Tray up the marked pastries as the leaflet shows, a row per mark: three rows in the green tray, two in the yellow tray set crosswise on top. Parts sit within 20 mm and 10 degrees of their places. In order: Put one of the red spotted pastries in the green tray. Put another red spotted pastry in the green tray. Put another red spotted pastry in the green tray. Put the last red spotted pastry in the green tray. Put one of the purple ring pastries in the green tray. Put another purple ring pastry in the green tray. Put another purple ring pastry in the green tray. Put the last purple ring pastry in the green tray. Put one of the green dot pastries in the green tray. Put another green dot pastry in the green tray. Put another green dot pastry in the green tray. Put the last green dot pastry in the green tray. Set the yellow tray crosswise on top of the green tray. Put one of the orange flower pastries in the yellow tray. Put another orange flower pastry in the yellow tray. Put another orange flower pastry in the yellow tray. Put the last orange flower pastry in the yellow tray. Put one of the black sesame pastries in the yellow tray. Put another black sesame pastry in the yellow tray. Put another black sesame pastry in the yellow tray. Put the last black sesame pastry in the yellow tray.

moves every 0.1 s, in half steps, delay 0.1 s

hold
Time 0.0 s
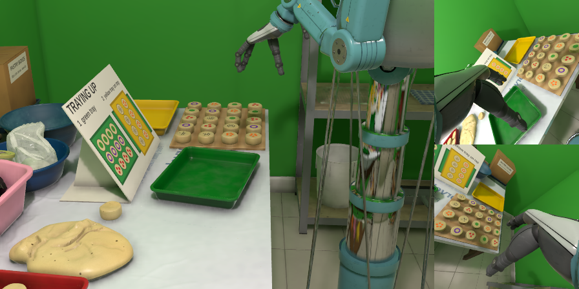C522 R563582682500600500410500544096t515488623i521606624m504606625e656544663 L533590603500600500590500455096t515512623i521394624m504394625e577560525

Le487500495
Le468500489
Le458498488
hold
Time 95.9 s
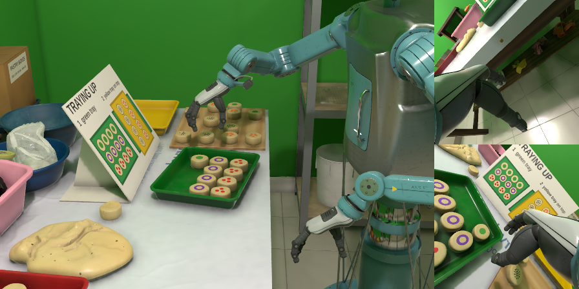C522 R496636618500600500400500492064t515507624i521586626m504587625e560605680 L563685518500600500600500503096t515512623i521394624m504394625e652622486

R532500568500536500500
R532502566500536500500
R531502564501538498500e528494531
R530500561501538498500e524492529
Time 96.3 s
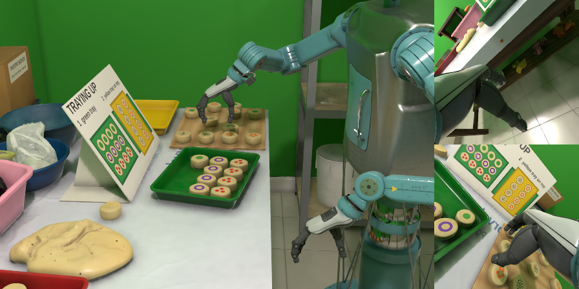C522 R504636634500600499403500523064t515507624i521586626m504587625e566604688 L563685518500600500600500503096t515512623i521394624m504394625e652622486

R530500561501536498500e526492528
R532502562501536498500
R530500561502536501500
R530500561502538501500
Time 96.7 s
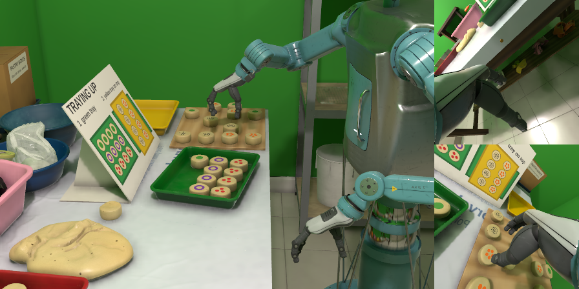C522 R510636645499600500411500545064t515507624i521586626m504587625e573603694 L563685518500600500600500503096t515512623i521394624m504394625e652622486

R530500561501538498500
R530500561501536498500
R530500561500536500500
R530500561500538500500
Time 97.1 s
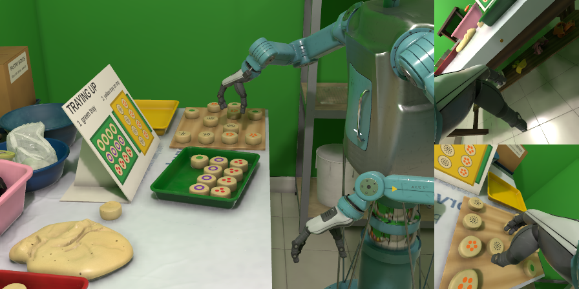C522 R517636660499600500429500571064t515507624i521586626m504587625e579601699 L563685518500600500600500503096t515512623i521394624m504394625e652622486

R532502562501538498500
R531502564503536499500e528476524
R531500564502536501500
R532502566500536500500
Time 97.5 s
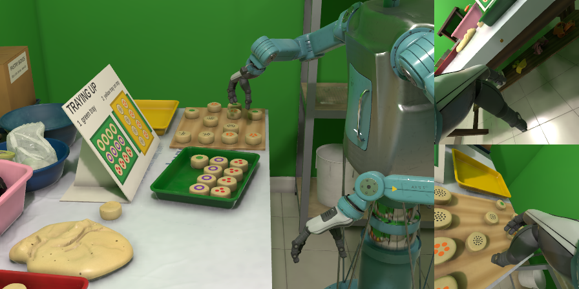C522 R524636674499600500451500587064t515507624i521586626m504587625e585596704 L563685518500600500600500503096t515512623i521394624m504394625e652622486

R534506567501538498500
R534508569501538498500
R533514571500536500500
R535524571500536500500
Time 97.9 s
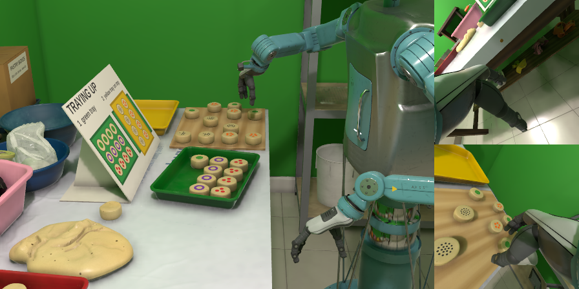C522 R530638687500600500474500596064t515507624i521586626m504587625e593589709 L563685518500600500600500503096t515512623i521394624m504394625e652622486

R531534564500534500500
R523544550500530500500
R516544533503522499500
R509534516
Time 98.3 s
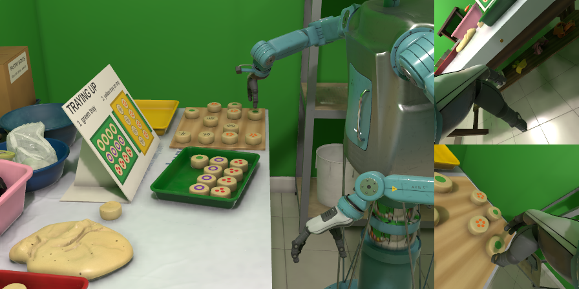C522 R536648698500600500496500600064t515507624i521586626m504587625e597586711 L563685518500600500600500503096t515512623i521394624m504394625e652622486

R502522505500502500500
hold
hold
hold
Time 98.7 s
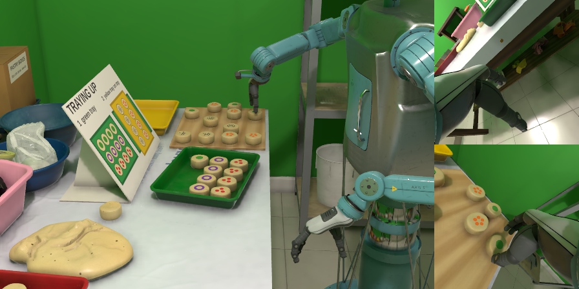C522 R536650699500600500496500600064t515507624i521586626m504587625e598587711 L563685518500600500600500503096t515512623i521394624m504394625e652622486

R499522497t500497500i500502500m500502501
R499542497
R499538497t500498500m500502500
R498522499
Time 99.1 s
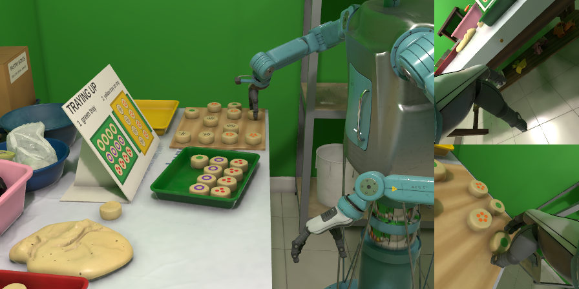C522 R535656698500600500496500600068t515505624i521588626m504589625e597591709 L563685518500600500600500503096t515512623i521394624m504394625e652622486

hold
R500502500
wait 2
Rt500506500i500496500m500494500
Rt500511500i500490500m500489500
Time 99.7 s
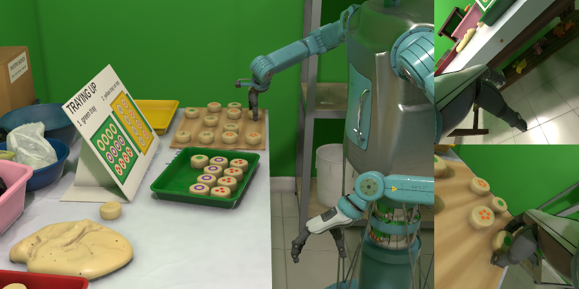C522 R535657698500600500496500600068t515505624i521588626m504589625e597592709 L563685518500600500600500503096t515512623i521394624m504394625e652622486

Rt500512500i500490500m500488500
Rt500511500i500489500m500488500
Rt500498500i500488500m500498500
Rt500502499i500499499
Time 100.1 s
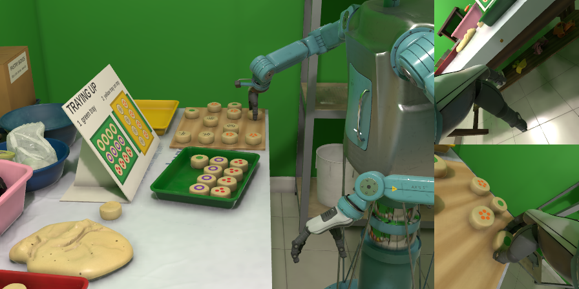C522 R535657698500600500496500600048t515514625i521577626m504577626e597592709 L563685518500600500600500503096t515512623i521394624m504394625e652622486

Rt500508499i500499499
Rt501513499m500499499
R500486500t501509499i500497499
R501462498t501509499i500493499m500495499e497474509
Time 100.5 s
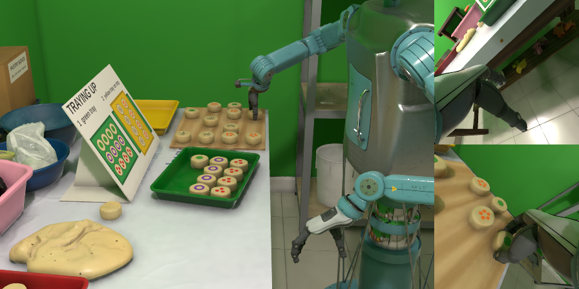C522 R535656698500600500496500600047t515516624i521578625m504578625e597592709 L563685518500600500600500503096t515512623i521394624m504394625e652622486

R493446485500492500500m500494499
R481446457500478500500
R469458436500466500500t500508499
R464476426500464500500
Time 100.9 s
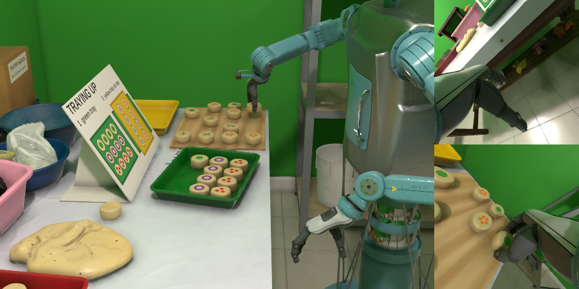C522 R533646692500600500486500599044t516517624i521576625m504576625e594590709 L563685518500600500600500503096t515512623i521394624m504394625e652622486

R465490424500464500500
R467498425500462500500
R468500428500462500500t500509499i500494500m500496500
R466500431500464500500
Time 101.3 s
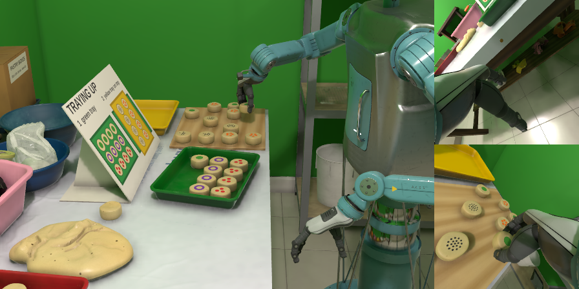C522 R524644674500600501456500590043t515517624i521575625m504575625e587599703 L563685518500600500600500503096t515512623i521394624m504394625e652622486

R468500432500464500500
R470500435500464500500
R470500435498464499500e471512479
R470500435498462499500e471508479
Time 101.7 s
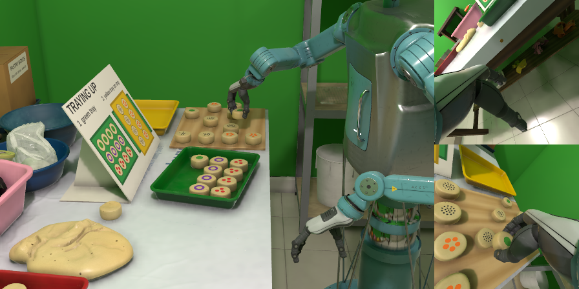C522 R518644660500600501433500575042t515518624i521574626m504575625e580604698 L563685518500600500600500503096t515512623i521394624m504394625e652622486

R469500436499462502500e474510478
R471500437499464502500t501510499i499494499m500495499e474510478
R471500437498464499500
R471500437498464499500
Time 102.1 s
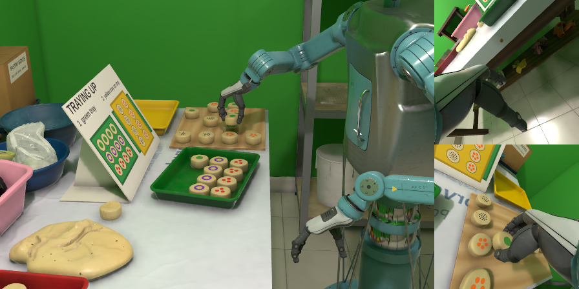C522 R512644648500600501417500556041t515518624i521574626m504574625e574606692 L563685518500600500600500503096t515512623i521394624m504394625e652622486

R471500437499464502500
R471500437499464502500
R471500437500462500500
R471500437500462500500
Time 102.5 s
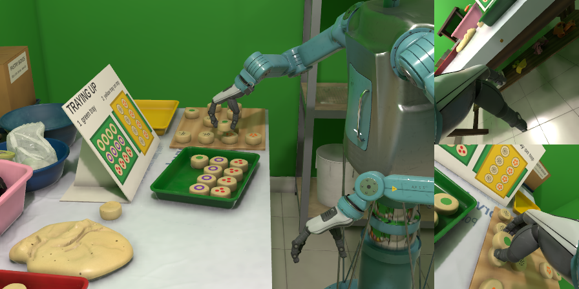C522 R506644634500600501405500532040t515519624i521574626m504574625e568608687 L563685518500600500600500503096t515512623i521394624m504394625e652622486

R471498437498464499500
R472498435498464499500
R468498432499464502500
R468500432499464502500e467494467
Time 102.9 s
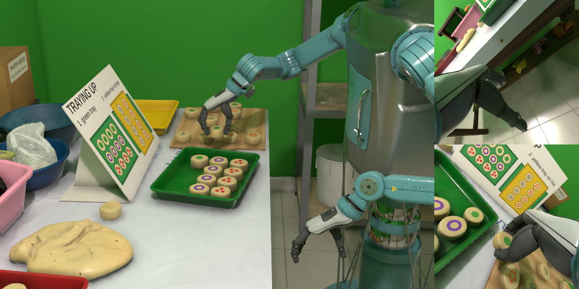C522 R499644620500600500400500505039t515519624i521573626m504573625e562608679 L563685518500600500600500503096t515512623i521394624m504394625e652622486

R469500430498464499500
R467500429498464499500
R466502427499462502500
R463502424499462502500
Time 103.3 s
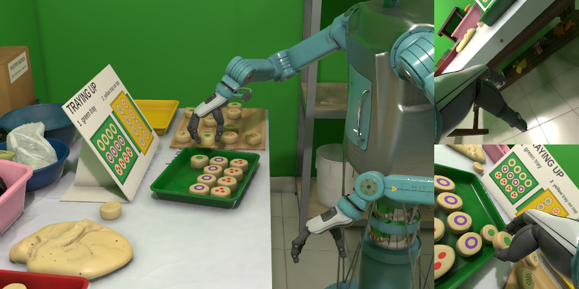C522 R492644605500600500402500478039t515519624i521573626m504573625e554607670 L563685518500600500600500503096t515512623i521394624m504394625e652622486

R464504426499466502500
R468508432499472502500
R478510448500480500500
R486510468498490499500
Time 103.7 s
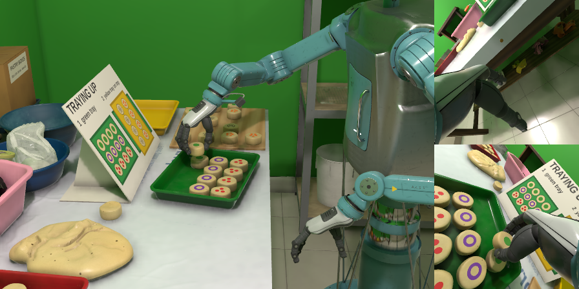C522 R485646590500600501410500455039t515519624i521573626m504573625e548605659 L563685518500600500600500503096t515512623i521394624m504394625e652622486

R491510482
hold
hold
hold
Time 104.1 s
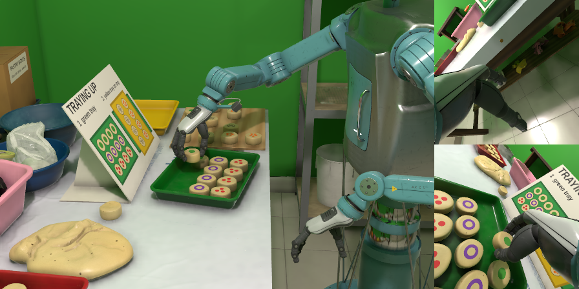C522 R484647586500600500412500453039t515519624i521573626m504573625e548605657 L563685518500600500600500503096t515512623i521394624m504394625e652622486

R500532500
R501562498
R501558498e509516492
R501534498
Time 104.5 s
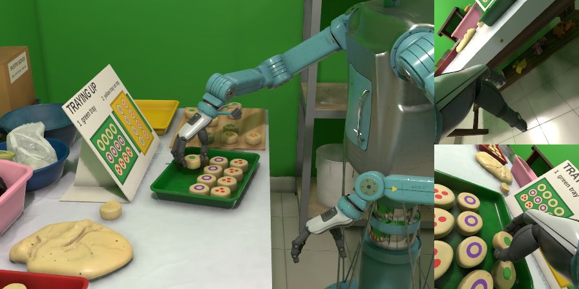C522 R484657586500600500412500453039t515519624i521573626m504573625e550609656 L563685518500600500600500503096t515512623i521394624m504394625e652622486

R500514500
hold
hold
hold
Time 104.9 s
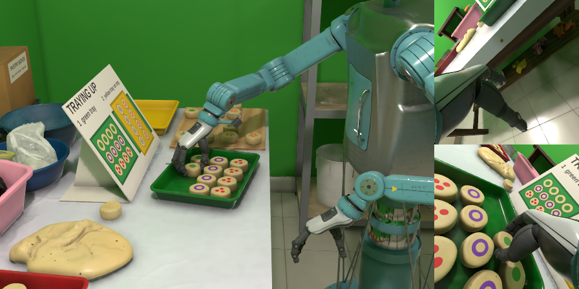C522 R484659586500600500412500453039t515519624i521573626m504573625e550609655 L563685518500600500600500503096t515512623i521394624m504394625e652622486

Rt500504499i500497499m500498499
Rt500499500i500499500m500499500
Ri500501500m500501500
Rt500499500i500502500m500502500
Rt500499500i500503500m500503500
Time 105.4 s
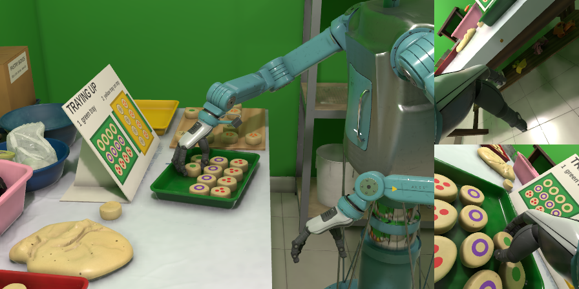C522 R484659586500600500412500453043t515517624i521575626m504575625e550609656 L563685518500600500600500503096t515512623i521394624m504394625e652622486

Rt500498500i500503500m500503500
Rt500492500i500508500m500508500
Rt500491500i500510500m500510500
hold
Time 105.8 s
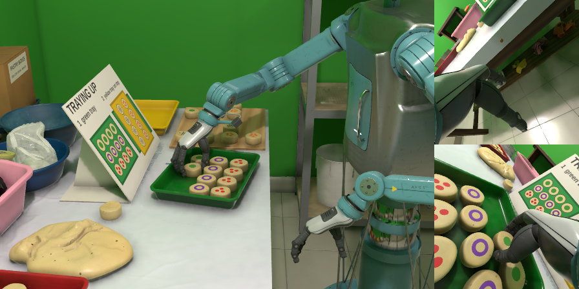C522 R484659586500600500412500453057t515510624i521583626m504583625e550609656 L563685518500600500600500503096t515512623i521394624m504394625e652622486

Rt500497500
hold
hold
R500486500
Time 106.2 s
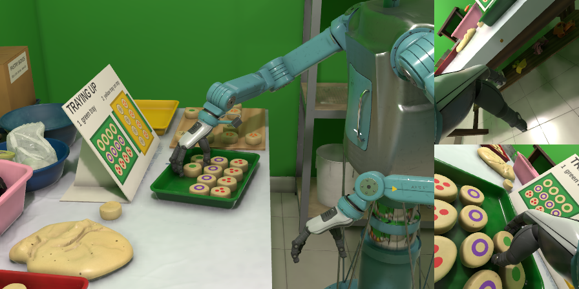C522 R484659586500600500412500453064t515507624i521586626m504586625e550609656 L563685518500600500600500503096t515512623i521394624m504394625e652622486

R500460500
R499432508500506500500
R499412523500514500500
R498416548500522500500
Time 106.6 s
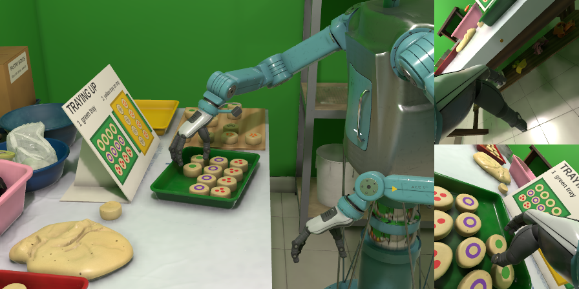C522 R484643589499600499409499459064t515507624i521586626m504586625e548605658 L563685518500600500600500503096t515512623i521394624m504394625e652622486

R496436579500528500500
R495464600501532498500e513482561
R494484610501532498500e522486565
R493496612500534500500e528492560
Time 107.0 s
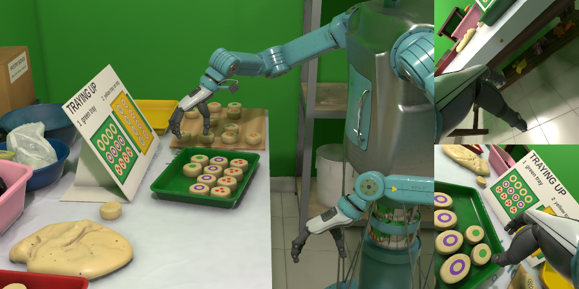C522 R483636608500600499402500479064t515507624i521586626m504586625e551601671 L563685518500600500600500503096t515512623i521394624m504394625e652622486

R495500613502536501500
R495502613503536499500
R493500612501536498500
R493502612500536500500
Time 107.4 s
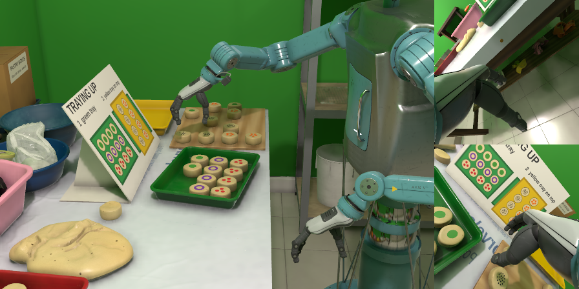C522 R481636635500600500400500509064t515507624i521586626m504586625e558600682 L563685518500600500600500503096t515512623i521394624m504394625e652622486

R495500613500536500500
R495500613500538500500e527484539
R495500613502538501500e524482536
R495500613502536501500e522484529
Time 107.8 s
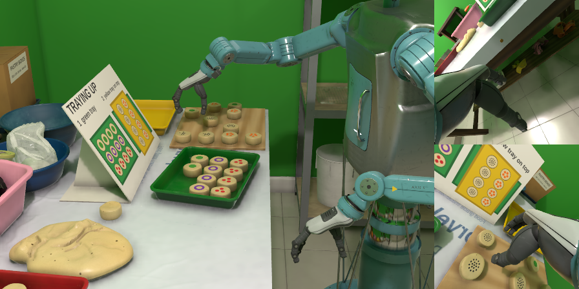C522 R480636656500600500406500533064t515507624i521586626m504586625e564597690 L563685518500600500600500503096t515512623i521394624m504394625e652622486

R495500613501536498500e519486524
R495502613500534500500e516486520
R494506610502534501500e513488517
R494514610502532501500
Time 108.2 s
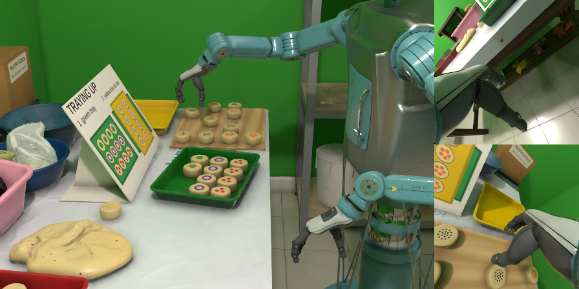C522 R479637683500600500419500558064t515507624i521586626m504586625e568594695 L563685518500600500600500503096t515512623i521394624m504394625e652622486

R494522610500532500500
R497534596500528500500
R496546573502522501500
R497548546502516501500
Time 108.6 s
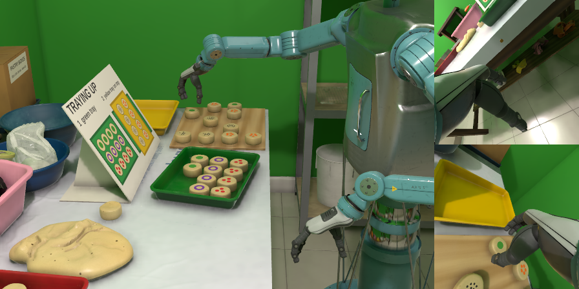C522 R478644701500600500430500572064t515507624i521586626m504586625e568595695 L563685518500600500600500503096t515512623i521394624m504394625e652622486

R499540523
R499524508
R500510500
hold
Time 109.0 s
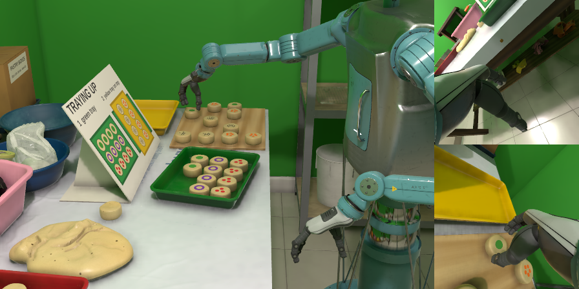C522 R478650704500600500433500574064t515507624i521586626m504586625e568597694 L563685518500600500600500503096t515512623i521394624m504394625e652622486

hold
hold
R500522500t500498500i500502500m500503500
R500542500
R500540500m500502500
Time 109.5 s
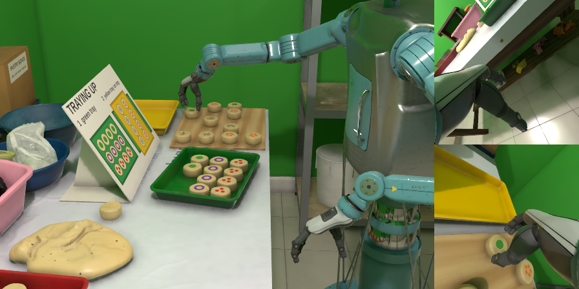C522 R478653704500600500433500574066t515506624i521587626m504588625e568598693 L563685518500600500600500503096t515512623i521394624m504394625e652622486

R500522500
R500508500
hold
hold
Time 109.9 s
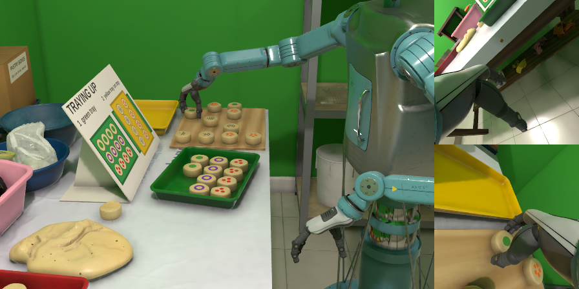C522 R478657704500600500433500574068t515505624i521588626m504589625e568600692 L563685518500600500600500503096t515512623i521394624m504394625e652622486

R500500500
Rt500502500i500498500m500497500
Rt500508500i500492500m500492500
Rt500512500i500489500m500488500
Rt500511500i500489500m500488500
Rt500505500i500488500m500488500
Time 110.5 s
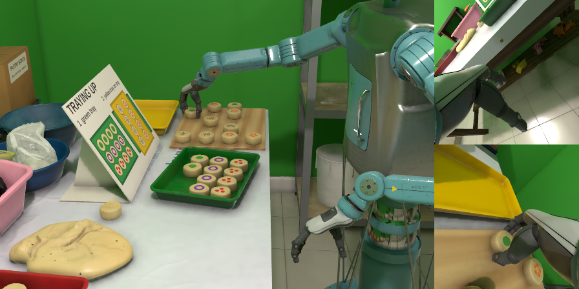C522 R478657704500600500433500574051t515514625i521579626m504579625e568600692 L563685518500600500600500503096t515512623i521394624m504394625e652622486

Rt500500499i500499500m500500499
Rt501506499i500499499m500501499
Rt501511499i500498499
R500496500m500499499
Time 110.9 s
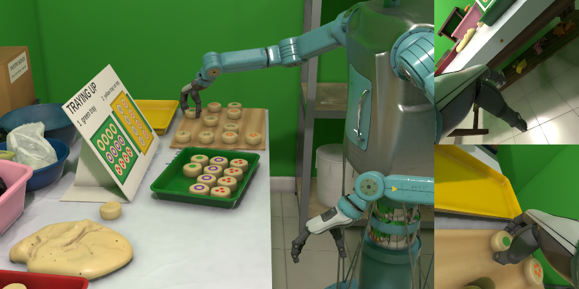C522 R478657704500600500433500574048t515515624i521578625m504578625e568600692 L563685518500600500600500503096t515512623i521394624m504394625e652622486

R501472498t500509499i500493499m500495499
R499448491500498500500
R500442458500488500500
R501450422500478500500e503486510
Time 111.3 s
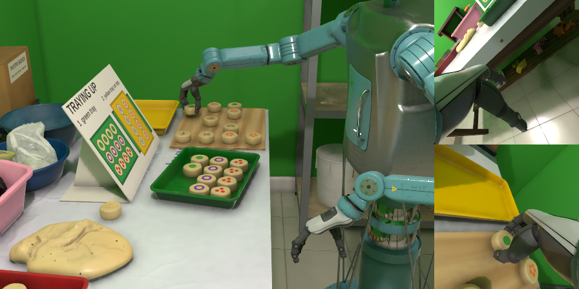C522 R478650702500600500432500573045t515516624i521576625m504576625e568597694 L563685518500600500600500503096t515512623i521394624m504394625e652622486

R501468399500472500500e497494501
R500486390500470500500e491504490
R499498386498468499500
R499500386498468499500t500509499i500494499m501497500
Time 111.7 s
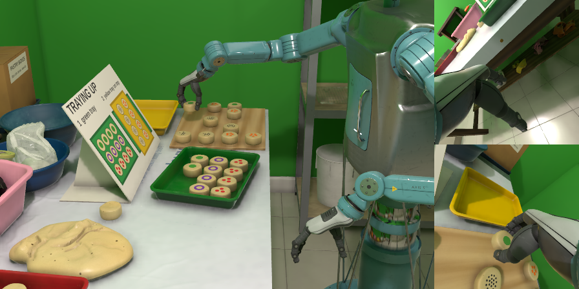C522 R478644677499600500416499555044t515517624i521575625m504575625e567598693 L563685518500600500600500503096t515512623i521394624m504394625e652622486

R501500386500466500500
R501498386500464500500
R501500386500464500500
R501500386498464499500e473508467
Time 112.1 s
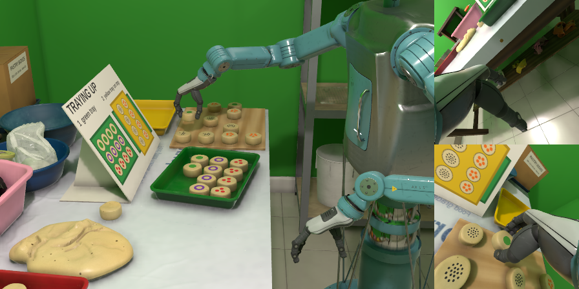C522 R478644656499600500406499534042t515518624i521575625m505575625e563601687 L563685518500600500600500503096t515512623i521394624m504394625e652622486

R501500386498464499500e470506464
R501498386500464500500e470508458
R501500386500464500500i500494499m500496499e469510454
R501500386500464500500e469506449
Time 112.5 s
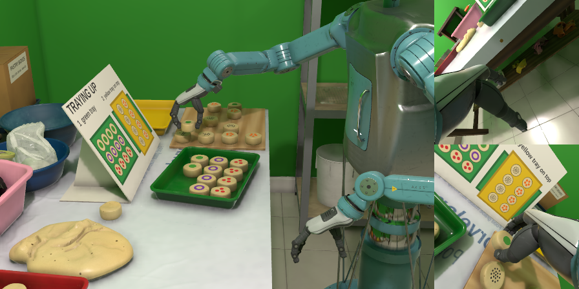C522 R479644631500600501400499508042t515518624i521575625m505575625e556603678 L563685518500600500600500503096t515512623i521394624m504394625e652622486

R501500386498464499500
R500498388498464499500
R500500388500466500500
R501500386500468500500
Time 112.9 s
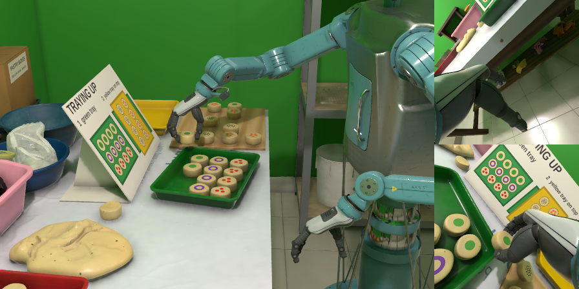C522 R479644607500600500402500481041t515518624i521574625m505574625e550604665 L563685518500600500600500503096t515512623i521394624m504394625e652622486

R501502386500468500500
R502504389500470500500
R501506399497474501500e480490434
R501508416497480501500
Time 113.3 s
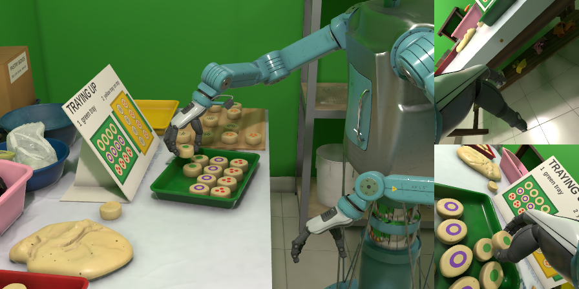C522 R479645583500600501409501460041t515518624i521574625m505574625e545603649 L563685518500600500600500503096t515512623i521394624m504394625e652622486

R500510445
R500512468500496500500
R501508485t501509499i500495500
hold
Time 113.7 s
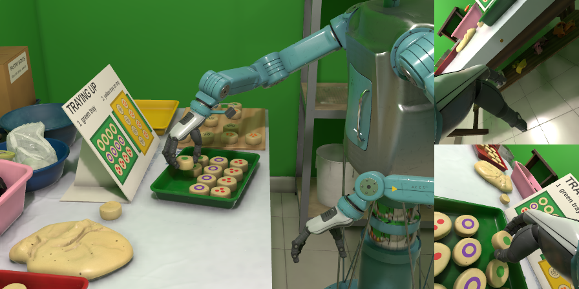C522 R479647572500600500412500453041t515518624i521574625m505574625e544602642 L563685518500600500600500503096t515512623i521394624m504394625e652622486

hold
hold
R500534500
R500562500
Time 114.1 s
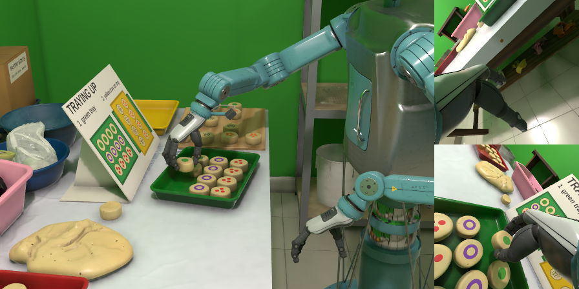C522 R479648572500600500412500453040t515518624i521574625m505574625e544603642 L563685518500600500600500503096t515512623i521394624m504394625e652622486

R502558501
R500534500
R500516500
hold
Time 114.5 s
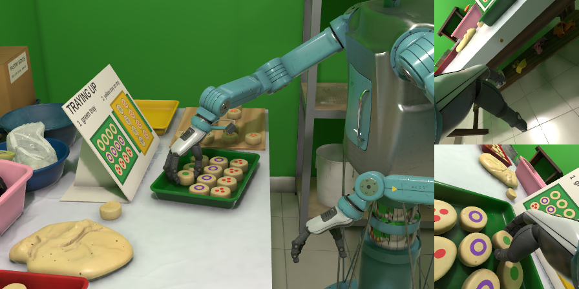C522 R479658572500600500412500453040t515519624i521574625m505574625e546607640 L563685518500600500600500503096t515512623i521394624m504394625e652622486

hold
hold
Rt501504500i500497500m500499500
Rt500499500i500500501m500499500
Ri500501500m500501500
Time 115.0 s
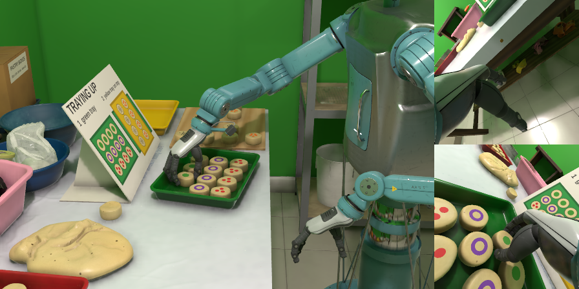C522 R479659572500600500412500453041t516518624i521574626m505574625e546607640 L563685518500600500600500503096t515512623i521394624m504394625e652622486

Rt500499500i500502500m500502500
Rt500499500i500502499m500503500
Rt500498500i500503500m500503500
Rt500492500i500508500m500508500
Rt500491500i500509500m500509500
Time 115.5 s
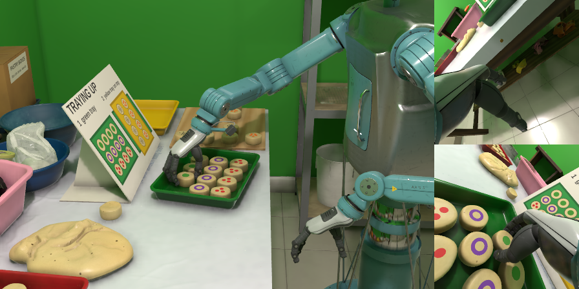C522 R479659572500600500412500453051t515514624i522579626m505579625e546607640 L563685518500600500600500503096t515512623i521394624m504394625e652622486

Rt500494500
hold
hold
hold
R500486500
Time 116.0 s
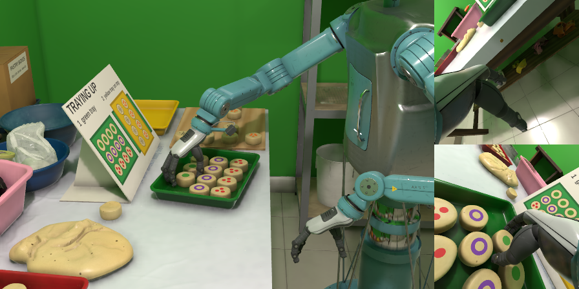C522 R479659572500600500412500453063t515508624i522586625m505586625e546607640 L563685518500600500600500503096t515512623i521394624m504394625e652622486

R500460500
R502432507500506500500
R505412521500516500500
R512416546500524500500e491476545
